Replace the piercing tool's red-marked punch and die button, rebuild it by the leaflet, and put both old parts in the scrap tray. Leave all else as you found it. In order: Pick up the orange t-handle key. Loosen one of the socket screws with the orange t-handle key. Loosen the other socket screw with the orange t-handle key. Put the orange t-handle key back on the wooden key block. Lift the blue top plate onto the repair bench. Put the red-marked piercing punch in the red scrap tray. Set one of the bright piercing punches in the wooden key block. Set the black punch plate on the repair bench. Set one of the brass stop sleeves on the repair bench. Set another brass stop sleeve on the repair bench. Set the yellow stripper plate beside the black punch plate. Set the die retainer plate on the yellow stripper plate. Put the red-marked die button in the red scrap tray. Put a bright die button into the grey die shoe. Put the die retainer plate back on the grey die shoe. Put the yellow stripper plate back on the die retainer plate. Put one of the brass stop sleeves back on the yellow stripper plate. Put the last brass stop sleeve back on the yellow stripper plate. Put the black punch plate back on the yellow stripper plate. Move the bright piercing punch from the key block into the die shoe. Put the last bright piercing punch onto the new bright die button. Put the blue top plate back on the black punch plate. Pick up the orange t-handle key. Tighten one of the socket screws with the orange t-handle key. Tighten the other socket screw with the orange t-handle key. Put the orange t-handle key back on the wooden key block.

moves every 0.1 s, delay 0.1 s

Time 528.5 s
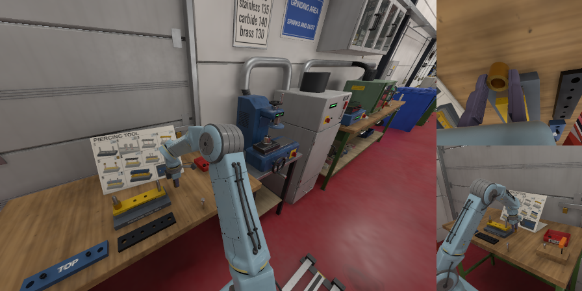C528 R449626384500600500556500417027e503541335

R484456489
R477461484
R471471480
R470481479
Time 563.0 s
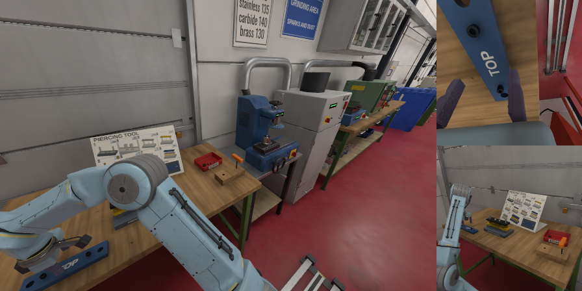C528 R385632297500600500556500417066e460549307

hold
R500500500
R500501500500500500497
R500505500
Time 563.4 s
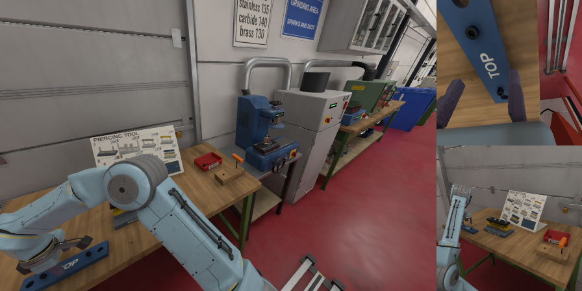C528 R385632297500600500556500417065e459549307

R500510500
R500516501500499500500
R500520501
R499518502
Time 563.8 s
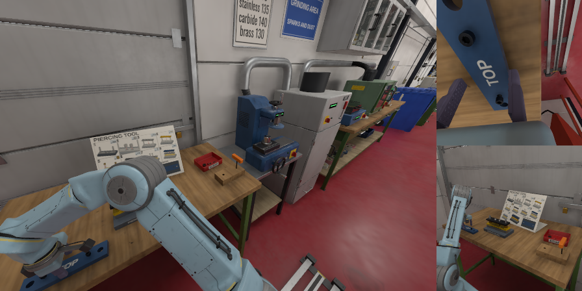C528 R385638298500600500557500418063e458551308

R499512502
R500506501
hold
hold
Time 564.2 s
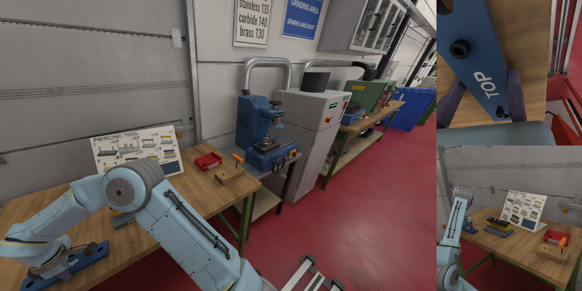C528 R385642298500600500557500418063e456553309

R500500500500500500460
R500500500500500500460
R500500500500500500460
R500500500500500500460
R500500500500500500490
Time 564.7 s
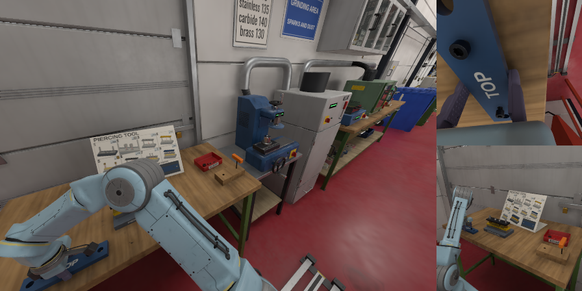C528 R385642298500600500557500418054e456553309

R500500500500500500490
R500500500500500500490
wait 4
R500492500
R500482501
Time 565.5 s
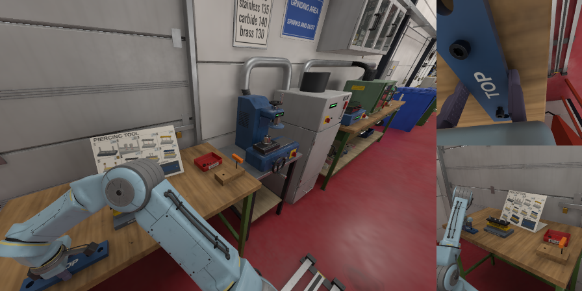C528 R385642298500600500557500418054e456553309

R502465505
R505453510
R511446519e525479502
R516451528
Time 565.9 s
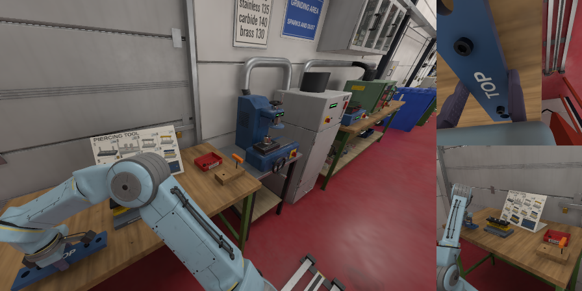C528 R387628301501600499557498418054e461549309

R520462536
R523471541
R525475545
R526479545
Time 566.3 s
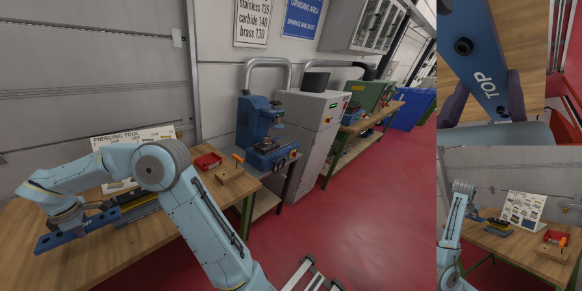C528 R395614317501600499557499418054e472542313

R525481544
R526480545
R526481545
R525483544
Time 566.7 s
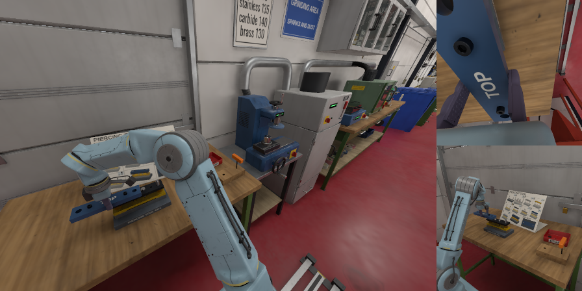C528 R406607337500600498557499418054e482538317

R524488543
R522494540
R515503527
R507507513
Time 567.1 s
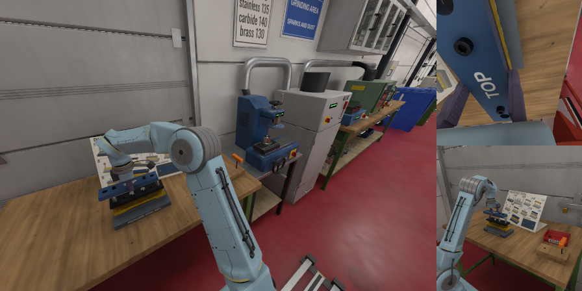C528 R416605355500600498557499418054e488538322

R503504503
hold
hold
R499495499502500501500
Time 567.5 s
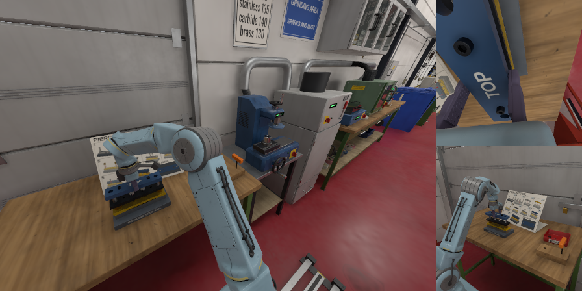C528 R417608357500600498557498418054e489539324

hold
hold
R501496500
R501498500
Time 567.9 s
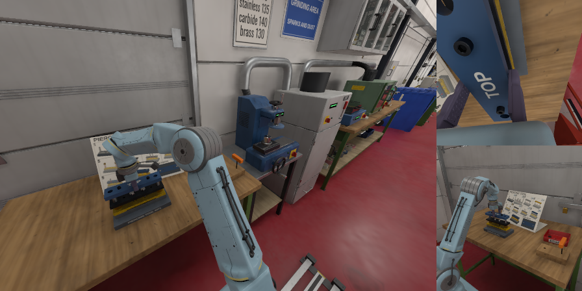C528 R417608357500600499557499418054e489539324

R500503500502499501500
R499508501
R500510500
R501511500
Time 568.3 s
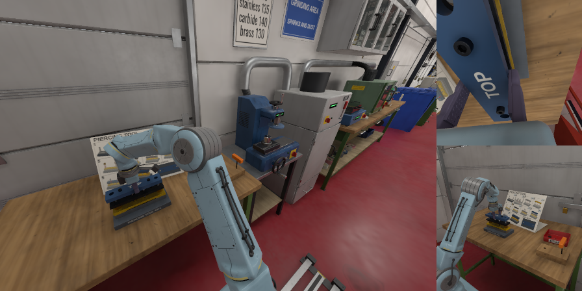C528 R417612357500600500557500418054e489539325

R500511499
R499508499
R500501499
hold
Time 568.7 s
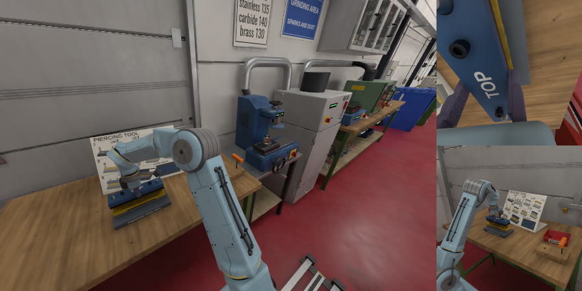C528 R417617357500600500557500418054e488541326

hold
R500501499500500500510
R500501499500500500509
hold
R500500500
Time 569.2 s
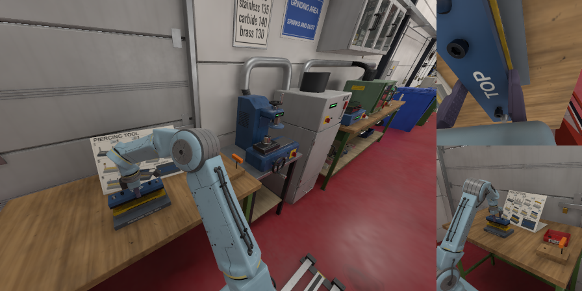C528 R417618357500600500557500418063e488541326

hold
hold
R501492500
R502481500
R507469502500502500500
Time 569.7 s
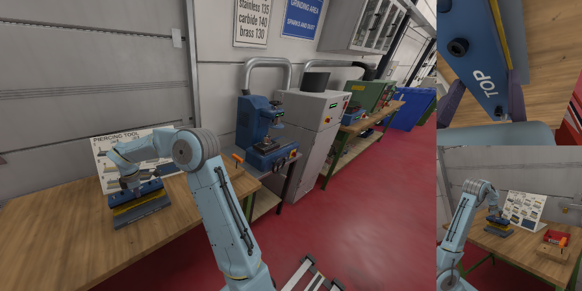C528 R417616357500600500557500418063e488540326

R514465507500505500473
R527472517500511500500
R540485525500517500500e525490498
R546495529500519500500
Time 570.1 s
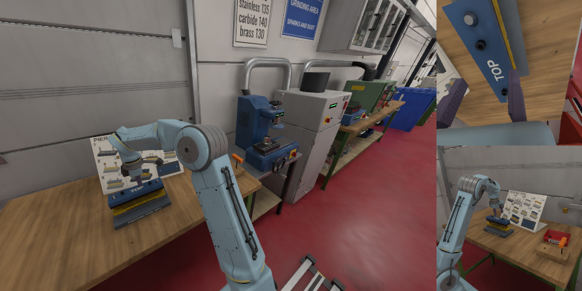C528 R423603361500600501550500413057e493536322

R547499528500519500500
R547501528499519500500
R547502529500518500500
R547503529500519500500
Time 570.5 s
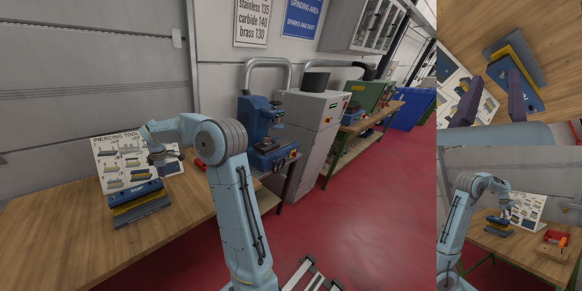C528 R441602372500600500526500403036e504533322

R546502527500519500500
R547502528500519500500
R547502528500518500500
R547503529500519500500
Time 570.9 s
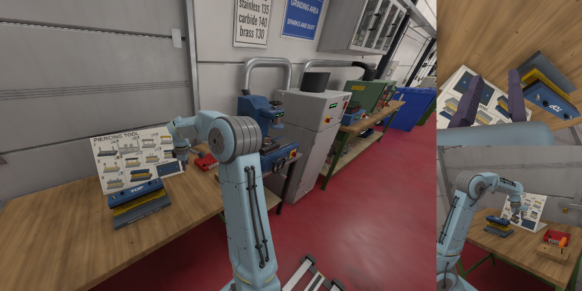C528 R464603386500600500494500400036e511532323

R546502528500519500500
R546502528500519499500
R547503528500519499500
R547503529500519500500
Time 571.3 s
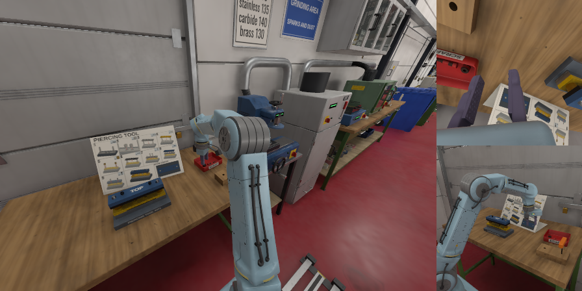C528 R484604399500600500465500406036e517533327

R546502528500518500500
R546502528500518500500
R546502528500519500500
R545502527501518500500
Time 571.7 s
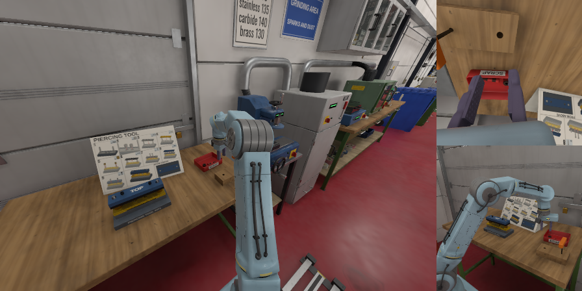C528 R504605412500600500440500420036e522538334

R541503525501517500500
R531502519500513500500
R520501512500508500500
R510500505
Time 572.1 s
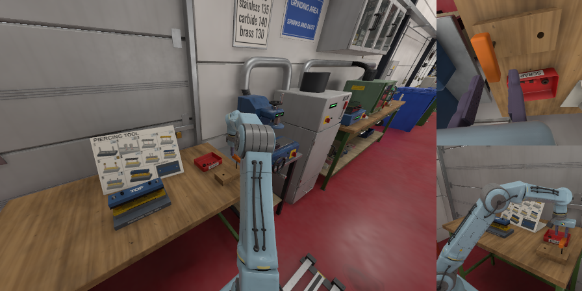C528 R520606422500600500423500436036e527544342

R503500501500501499500
hold
hold
R501506499501500501500
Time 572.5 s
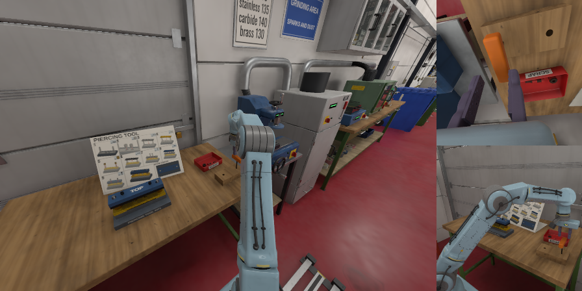C528 R524606424500600500420500440036e528545343

R502514498502500502497e509498496
R502523498502500502500
R501528500
R500525502
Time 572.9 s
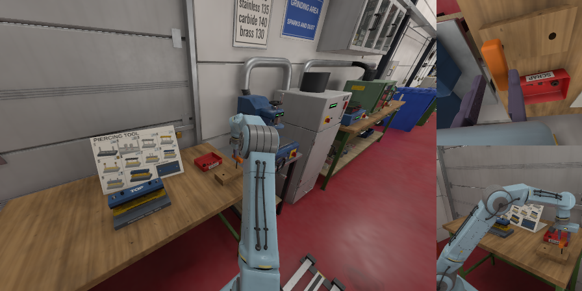C528 R525612424498600502420500440033e530544343

R502517502
R502508501
hold
hold
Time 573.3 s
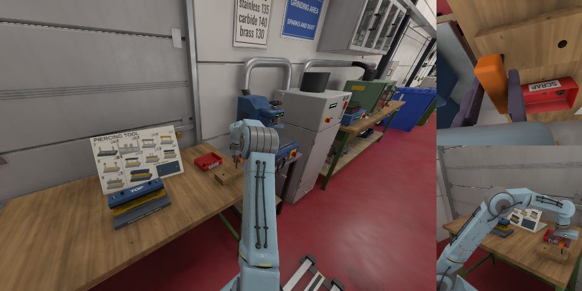C528 R525620424498600502420500440033e531546345

R500500500500500500467
hold
hold
hold
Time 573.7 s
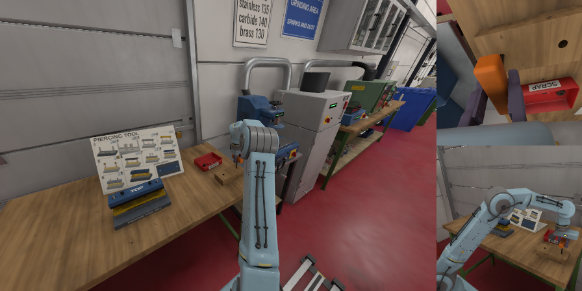C528 R525620424498600502420500440022e531546345

hold
hold
R500500500
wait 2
R500492500
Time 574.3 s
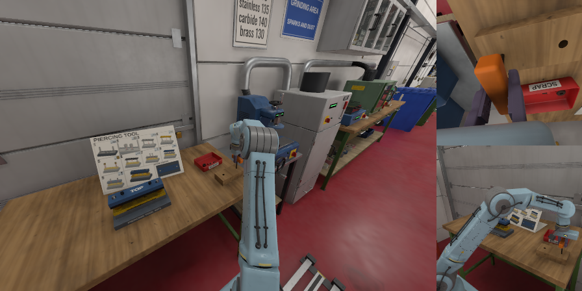C528 R525620424498600503420500440021e531546345

R501481500
R501469499
R499460498501499500500
R491455494500495500500
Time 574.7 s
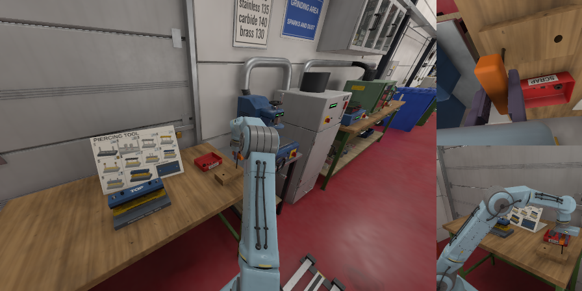C528 R525613424498600502420500440021e530545343

R480458489500490500500
R467471482500483500500
R457485476499478500500
R453493474499477499500
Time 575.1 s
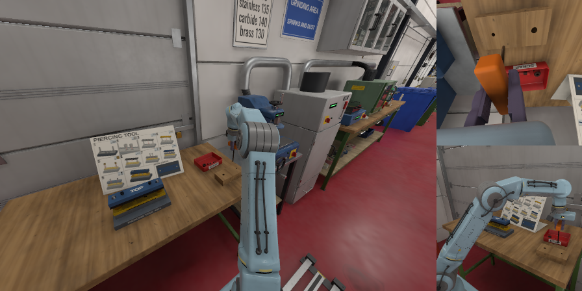C528 R517596419497600503430500428021e527540337

R452494474500476499500
R452494473500476500500
R453495474500476500500
R452495474499476500500
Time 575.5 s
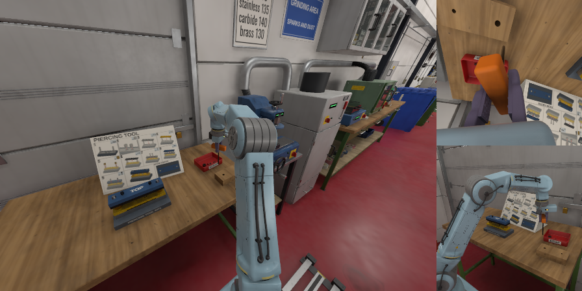C528 R499593409498600502456501410021e521534329

R452494474499476500500
R452494474500475499500
R453494473500475499500
R452494473500476500500
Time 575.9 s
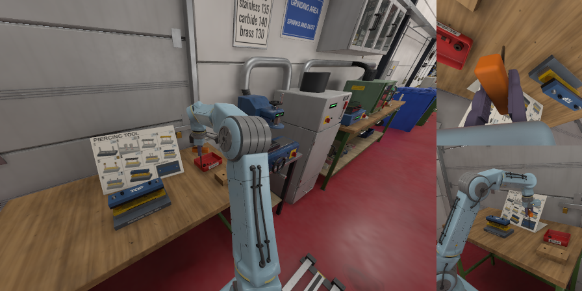C528 R478591397498600500492500400021e515532324

R453495474500477500500
R453494474500476500500
R453494474500476500500
R453495474500476500500
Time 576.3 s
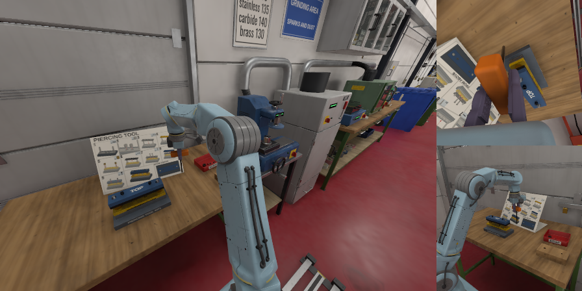C528 R455588384499600500534500406021e509532322

R452494474500476500500e482507505
R453494474500476500500e480508506
R453495474500476500500e476509505
R453495473500476500500e473511504
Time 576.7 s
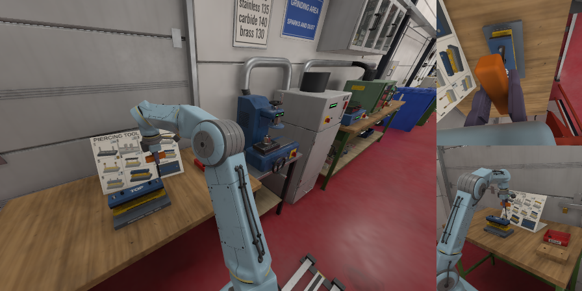C528 R434585372499600499566500425021e500534323

R453495475501477500500e470512504
R455495476501478500500
R459495477500479500500
R469496482500484500500
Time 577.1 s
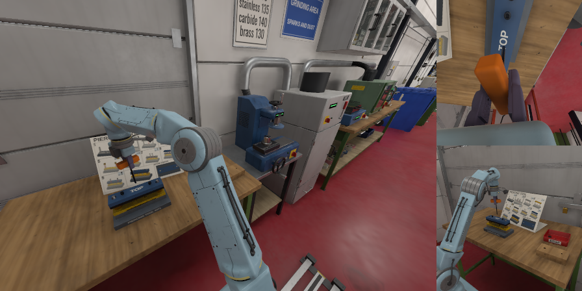C528 R414583360500600500588500453021e487540324

R480497489500487500500
R491499496500478500500
R497501501500470500500
R500503502500479500500
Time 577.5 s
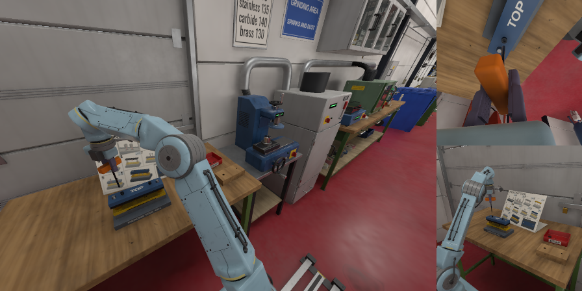C528 R404582355500600500598500480021e479544324

R501505501500492500500
R501505501
R500503501
R500501500
